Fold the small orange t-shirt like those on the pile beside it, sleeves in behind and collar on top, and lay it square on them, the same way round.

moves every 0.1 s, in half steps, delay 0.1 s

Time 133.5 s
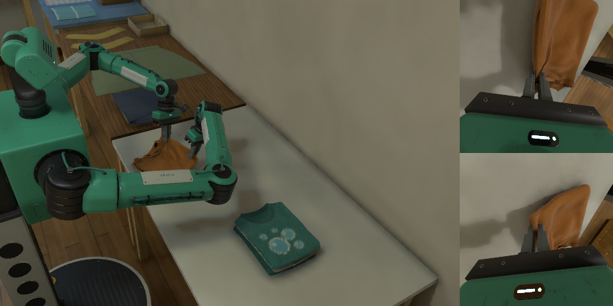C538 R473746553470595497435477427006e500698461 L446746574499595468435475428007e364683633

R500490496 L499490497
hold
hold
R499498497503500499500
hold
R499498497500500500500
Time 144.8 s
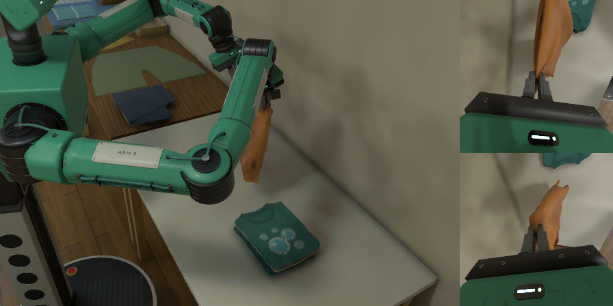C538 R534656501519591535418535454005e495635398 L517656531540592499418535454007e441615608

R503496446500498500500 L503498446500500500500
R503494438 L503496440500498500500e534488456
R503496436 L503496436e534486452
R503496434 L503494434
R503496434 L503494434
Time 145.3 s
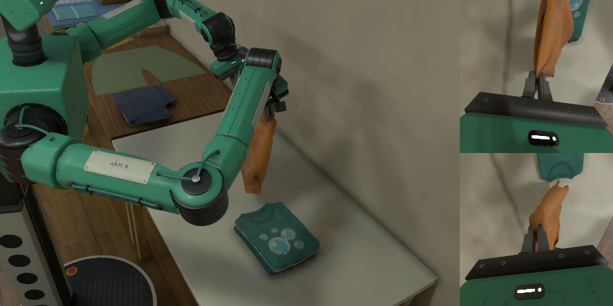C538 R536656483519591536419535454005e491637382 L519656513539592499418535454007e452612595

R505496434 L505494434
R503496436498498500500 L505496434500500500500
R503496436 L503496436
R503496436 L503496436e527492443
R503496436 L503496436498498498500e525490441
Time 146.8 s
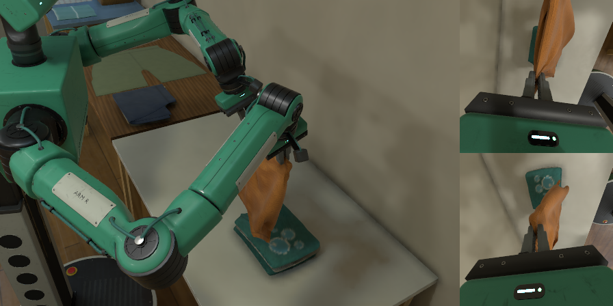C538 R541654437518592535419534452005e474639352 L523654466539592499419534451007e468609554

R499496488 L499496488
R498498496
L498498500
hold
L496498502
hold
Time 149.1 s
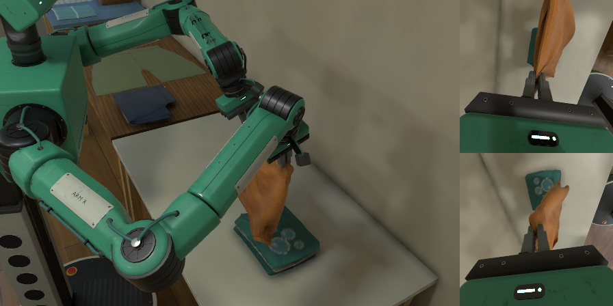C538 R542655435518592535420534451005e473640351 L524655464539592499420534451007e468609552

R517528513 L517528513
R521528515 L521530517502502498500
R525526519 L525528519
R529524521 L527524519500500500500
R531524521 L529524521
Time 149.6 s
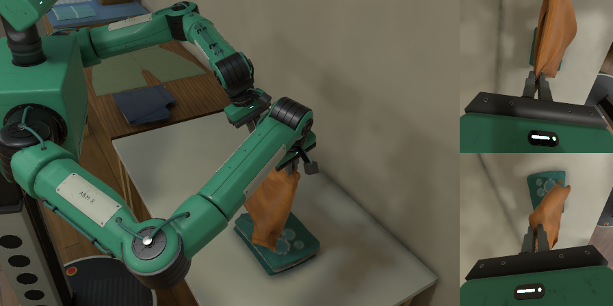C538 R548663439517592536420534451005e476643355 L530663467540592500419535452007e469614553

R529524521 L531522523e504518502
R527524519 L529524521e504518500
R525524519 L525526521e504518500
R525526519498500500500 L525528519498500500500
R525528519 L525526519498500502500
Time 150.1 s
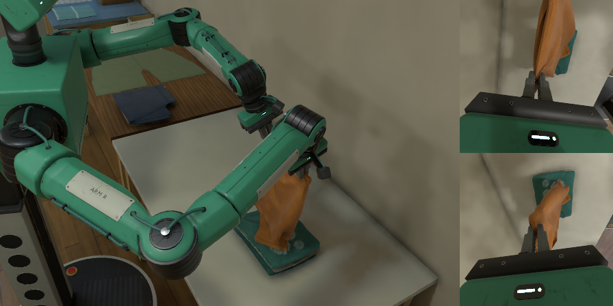C538 R557671444517592535420534451005e481645362 L539671473539592500419534452007e470618554

R525530519 L525528519
R525530519498500502500 L525530519
R523528517 L523530519500500500500
R523528517 L523530519498500502500
R523530519500502500500 L525528517
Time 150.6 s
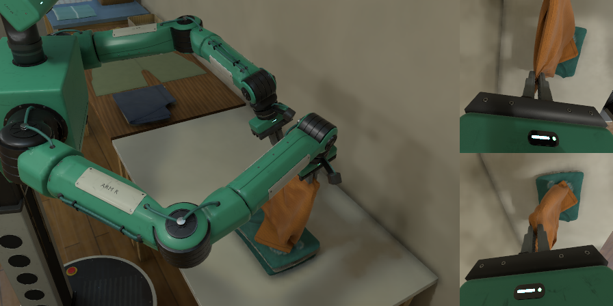C538 R565681449515593534419532450005e486649371 L548681478537593499419532451007e472626555

R525530519 L525528517
R525528517498500502500 L523528519500500500500
R525528517 L523530519
R525528519 L525530519498500502500
R523530519 L525528519
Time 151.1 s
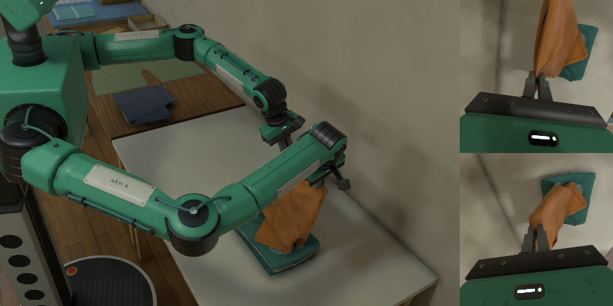C538 R572689453514593533419530450005e490651379 L555689482537593498419531451007e472632554

R523530519500500500500 L523528517e503518484
R523528517498500502500 L523528517500502500500
R523528517 L525528517
R523528519 L523530519498500502500
R521526517 L521526517
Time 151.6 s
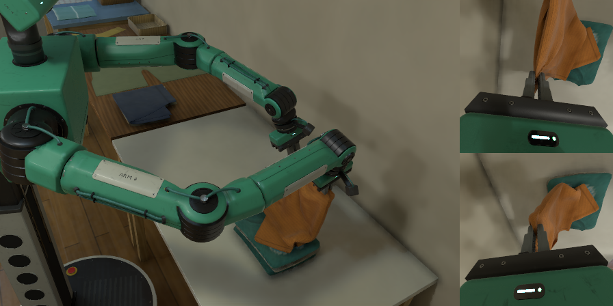C538 R580698458513594532418529450005e493653390 L563698487535594497418529451007e473637551

R517520513500502500500 L517520515
R512514509 L510514510500500500500
R506508508498500500500 L506506508
L500502504
R496498504
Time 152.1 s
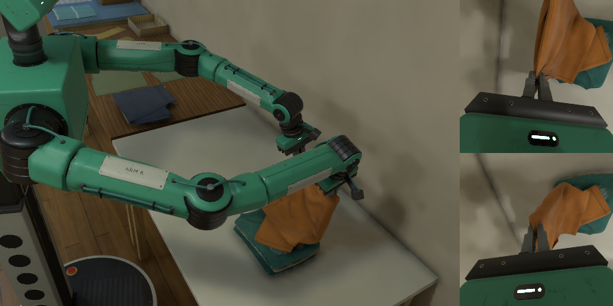C538 R585703461513594532418528450005e495654399 L568703490534594497418528451007e473642547

L496498502
hold
hold
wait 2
R500496502 L498496504
R502496504 L502496506
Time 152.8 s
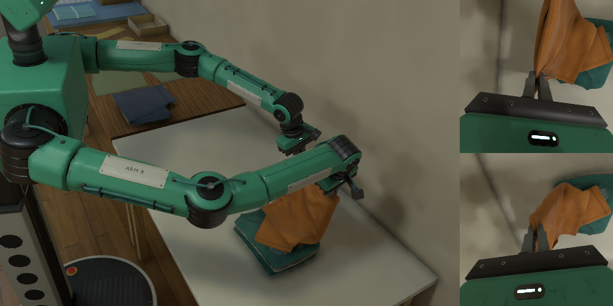C538 R586704461513594532418528450005e495654400 L568703490534594497418528451007e473642547

R504498506 L504498506
R506498506500500502500 L506498508
R506496504 L506498508
R504496504500502500500 L502498506
R500498502502502496500 L500498504500500498500
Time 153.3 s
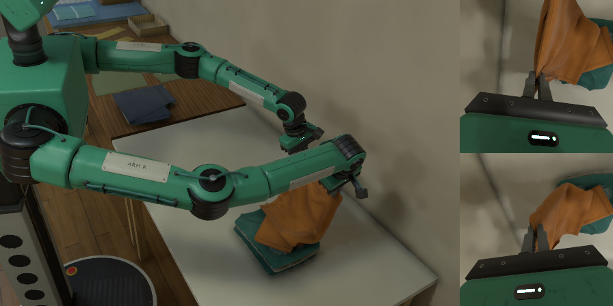C538 R588704463512594532418527450005e496653405 L570704492534594497418528451007e473643546

R494500502502500494500 L496500502502500494500
R484502493504500490500 L484502497504500490500
R477504487509500488500 L474502491507500488500
R467506482509500486500 L467506482509500486500
R461506480509500486500 L461508478509500486500e497490512
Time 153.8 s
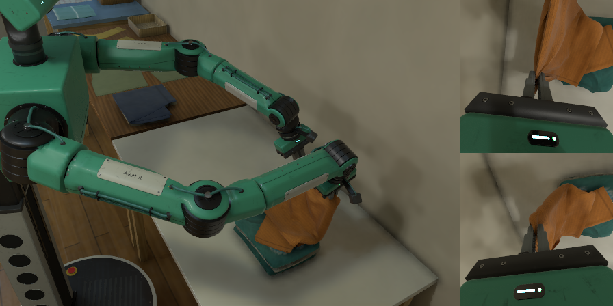C538 R584705460521591537421538452005e492658390 L566705489543591501421538452007e473641550

R459508478509500486500 L459510480509502486500e498488510
R463508480509500486500 L463508484509500486500
R467510484509500486500 L467510484509500486500
R469510485509500488500 L469510485507500488500
R469510485509500488500 L469510485507500488500
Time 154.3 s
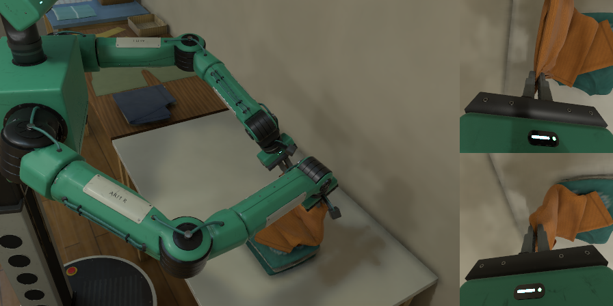C538 R575709455532584544426551456005e483664371 L557708484554584508427551455007e473638553

R469510485507500486500 L469510485509500488500
R469510485507500486500 L469512485509500488500
R469510485509500488500 L471512487507500488500
R471512485509500488500 L471514487507500486500e503500480
R471514487507500488500e474508467 L471514485509500486500e503500478
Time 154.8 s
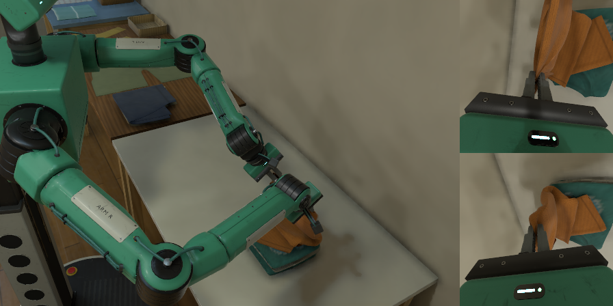C538 R567712450542576550433563460005e474668359 L549713479564576514434563459007e473638550

R473514487507500488500 L473512485509500488500
R475514487507500486500 L472514489509500488500
R474516489507500488500 L474516489507500488500
R474518489506500490500 L474520489506500490500
R476522489506500490500 L476522489506500490500
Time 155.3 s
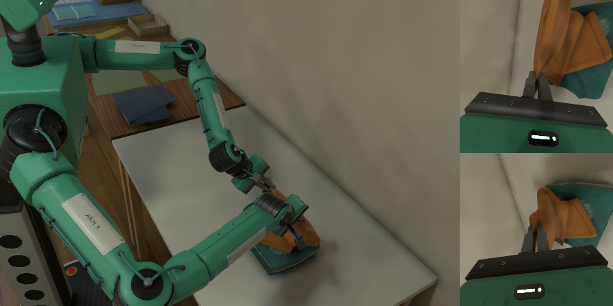C538 R561717446549569554440571464005e468669352 L543717475571568518440572464007e473640546

R476522489506500490500 L476524489506500490500
R476522491506500490500 L476524489506500490500
R476524489505500488500 L478524491506500490500
R478526491505500488500 L478526491506500490500
R480526491506500490500 L480526491504500490500
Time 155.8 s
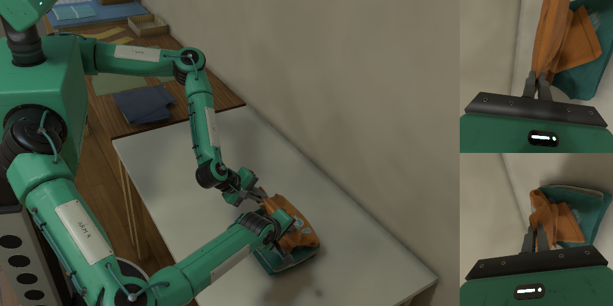C538 R554725443556559558448579469005e459674345 L537725472577560523448579469007e473646539

R480526491506500490500 L480526491505500488500
R480524493504500490500 L480526491506500490500e495544484
R482526493504500492500 L482526493506500492500e492550490
R482528493504500494500 L482528495504500492500e490552494
R482526493502500494500 L484528493502500492500e490548492
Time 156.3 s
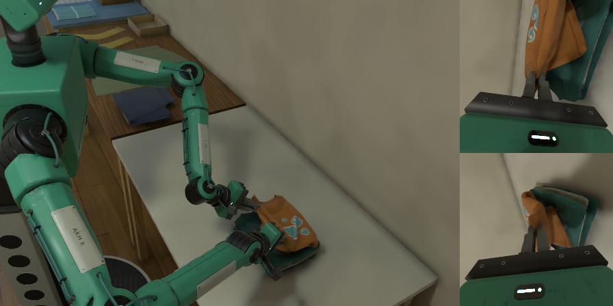C538 R550732440560552561454584473005e454677343 L533732469581552525454584472007e472655535

R482528493502500494500 L482530493502500494500e491544488
R484526493504500494500 L484526493504500496500e488544491
R486524493502500494500 L488524495504500496500e486548495
R490520498502500496500 L490520498502500494500e488538495
R490516500502500496500 L490516498
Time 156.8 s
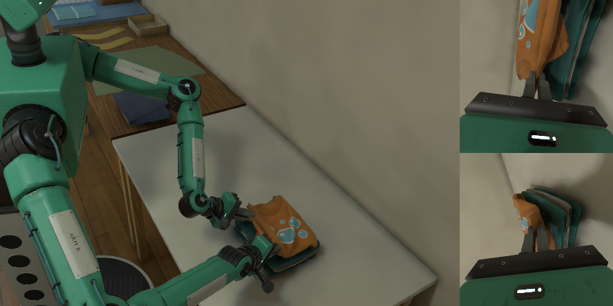C538 R547740438562548562458587475005e449682342 L529740467584548527458587475007e469667533

R492512500 L492512498
R494508500 L494506500500500498500
L496502502
L498500502
hold
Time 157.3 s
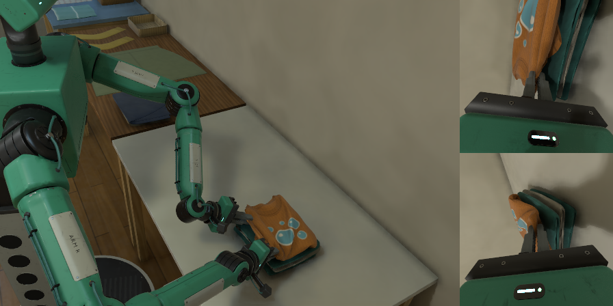C538 R546743437562546563459588475005e448684342 L528743467585546527460588475007e468671532

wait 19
R494498500 L496498500
R492500500500502498500 L494500500
R492500500 L494502500
R492500500 L492502498
R494500500 L494500498502500500500
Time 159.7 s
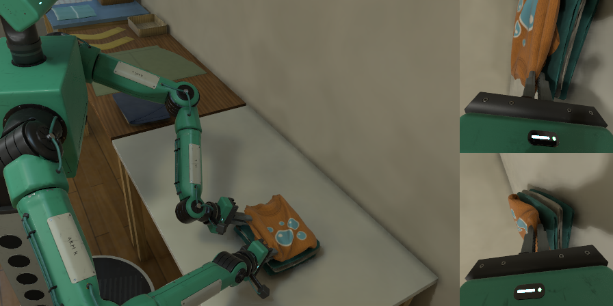C538 R545743437563546562460588476005e446686342 L528743466585546527460588475007e468671532

R494500500 L494500500e494514500
hold
hold
hold
hold
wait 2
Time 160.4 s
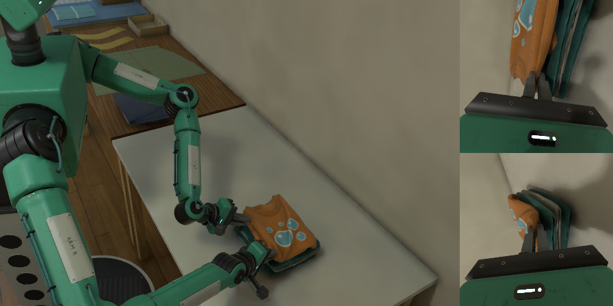C538 R545744436563546562460588476005e445686342 L527744466584546527460588476007e467673532

R496498502500500500521 L498496502500500498519
R496496502
hold
R496500502 L496498500
L498496500
L498496500498500500500
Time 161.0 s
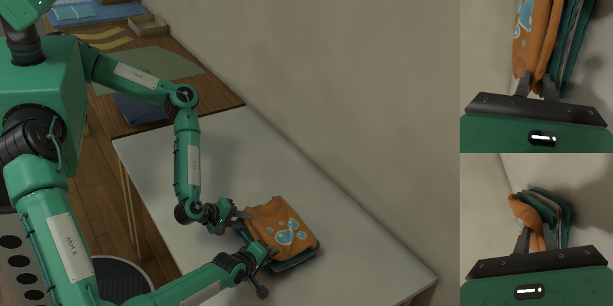C538 R545743436563546562460588476026e445686342 L527743466585545527460589476026e467673532

R496496502 L498496502
hold
hold
hold
hold
R494496502 L494496500
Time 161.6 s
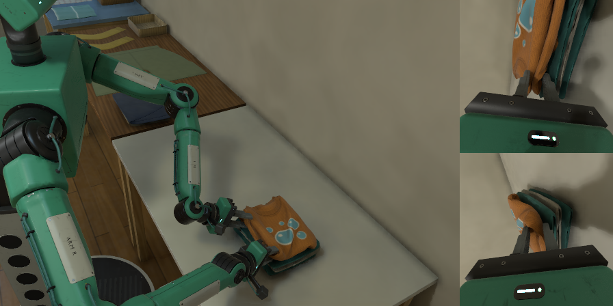C538 R544743436563546562460588476026e445686341 L527743466585546527460588475026e467673532

R490496500 L490496496
R486498497 L488498493
R484498493 L484498491500500502500
R480496491498500502500 L480498489
R478494491 L478496489498500502500
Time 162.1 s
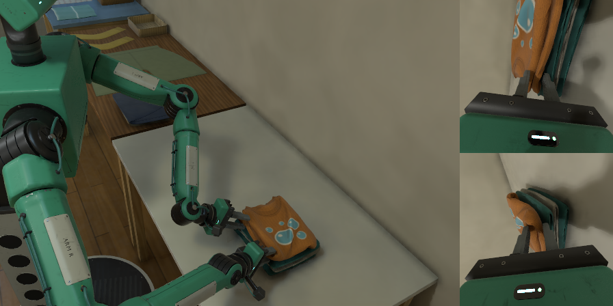C538 R542743435563546562459588476026e443686340 L524743464584546527459588475026e467673531

R478494493 L480494491498500502500
R480494493498500502500 L482494493
R484496493 L482494493498500502500
R488494493498500502500 L484494495498500504500
R488490495498500506500 L486492497498500506500
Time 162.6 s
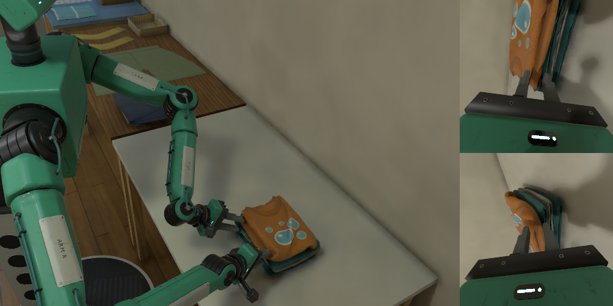C538 R537742432562549561457587474026e439683337 L519742461583549526457586474026e467674531

R488484493496500510500 L486486499496500510500
R488478491491500512500 L486476501491500512500
R490470494491500514500 L486470501491500514500e509480520
R490464496491500516500e520456491 L486466501491500514500e509476520
R492464496491498514500 L488464503491500514500
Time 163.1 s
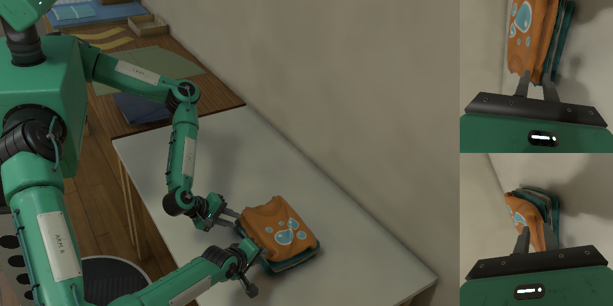C538 R535736430556560558447579469026e442673334 L516736460577560522447579469026e469670536

R494466498491498514500 L490466508491500514500
R494468502491500516500 L494466508491500516500
R500468502489500518500 L498468510489500516500
R504470502489500518500 L500470510489500516500
R508470504491500516500 L503472514489500516500
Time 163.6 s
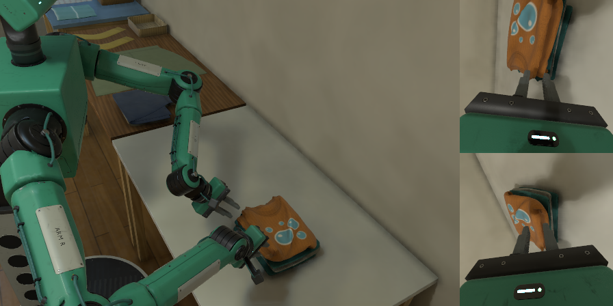C538 R535727429545573552437567461026e447667334 L515727462567573516436567462026e470666544

R512470507489500516500 L507470516489500518500
R516470509489500518500 L509470518489500518500
R520470511489500518500 L513470521489500516500
R524468511489500518500 L515470523489500516500
R528468511489500516500 L519470525489500518500e501478530
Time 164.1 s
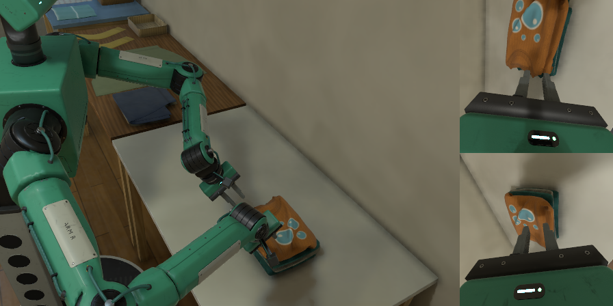C538 R540720431532584544427551455026e457666340 L518719467554584508427552456026e470662554

R529470513489500516500 L523470527491500518500e499482530
R533468518491500518500 L525468529491500516500e497488528
R537468520491500518500 L529468531489500516500
R537468520489500516500 L531468531489500516500
R533472518489500514500 L527474531491500514500
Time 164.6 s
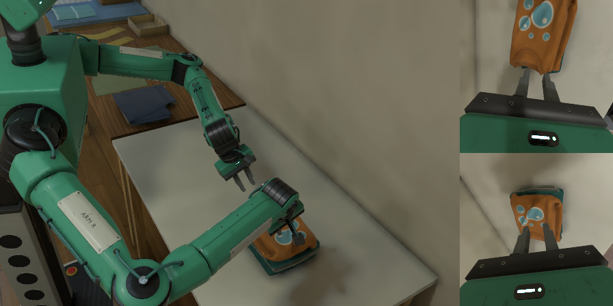C538 R550712435519591537420536452026e468665350 L526712474541591500420536452026e469658561

R529476515491502512500 L523476525491500512500
R521482513494502508500 L517482519494500510500
R514488509496500504500 L511488513
R506494504 L504494506500500502500
R500496502500500500500
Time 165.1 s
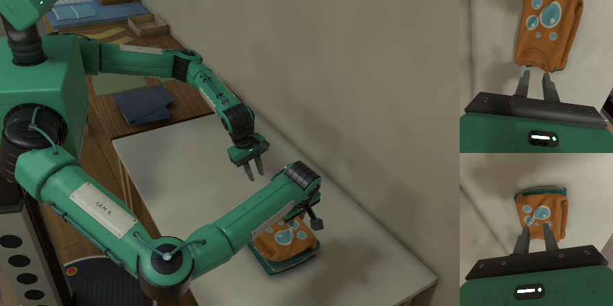C538 R556708438511594531417526450026e477662361 L531708480533594495417526451026e469657565

L496498502
hold
R498498502500500500540 L498498502498500500540
R500502504500500502540 L500504502498500500540
R500510506498500502540 L502510504498500502540
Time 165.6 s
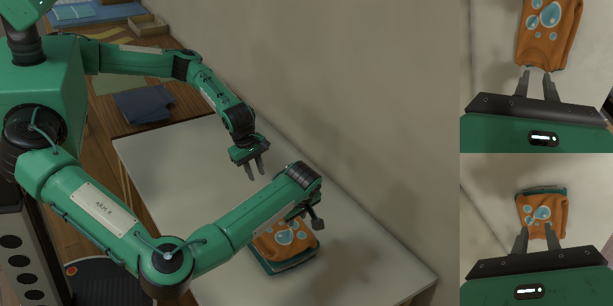C538 R557708438510594531417526450053e478662362 L531708480532595495417526450049e468657565

R502518506496500504540 L506518504498500504540
R504524508496500506538 L510524504496500506540
R505532512496500508500 L512532505496500508522
R507538512494500510500 L512538505494498510500
R507538514494500510500 L512540505494500510500
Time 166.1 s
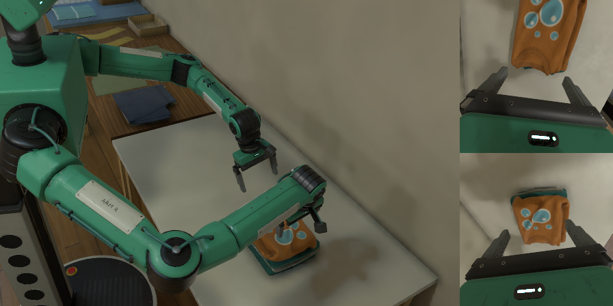C538 R558715440505596528416519449110e480664366 L534715480527596492416519450110e468660564

R505538514494500510500 L514540507494500510500
R504538510494500510500 L510538504492500510500
R504536508494500510500 L508536502492500510500e499516486
R502534508494500510500 L504534502494500510500
R498532506494500510500 L504530502494500510500
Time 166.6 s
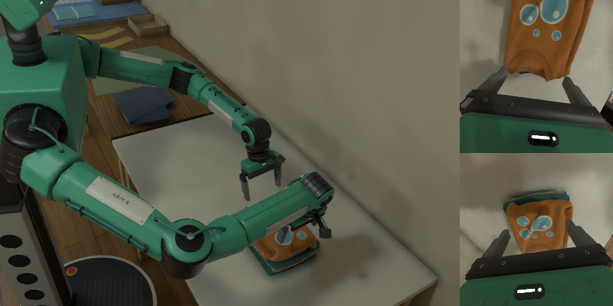C538 R561727443494598521415506448110e486668379 L538727481516598485414506448110e467667560

R496530504494500508500 L500530502496500508500
R496528504496500506500 L498528500496500506500
R496526502 L496528500
R498526502 L498526500
R498524502 L498524500
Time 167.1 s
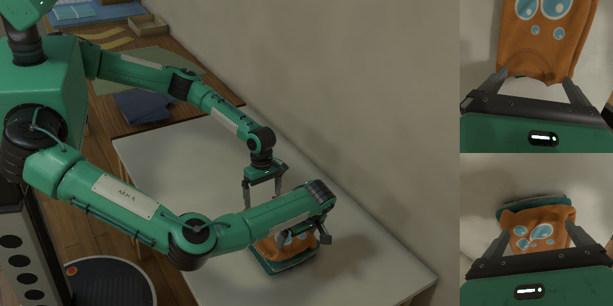C538 R561736444489598518415500448110e487671384 L538736481511598481414500449110e466672557

R496522500 L498524502
R496520500 L498522502
R498520502 L498518502
R498516502 L496516502
R496512502 L496512502
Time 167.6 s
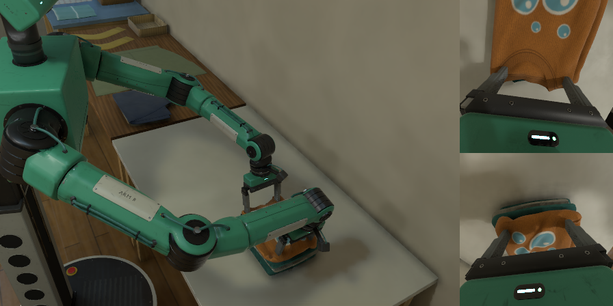C538 R561742444489598518415500448110e486673386 L538742481511598482414500448110e465675556

R496506502 L498506502
R498502502 L498502502
R498500502 L498500500
hold
hold
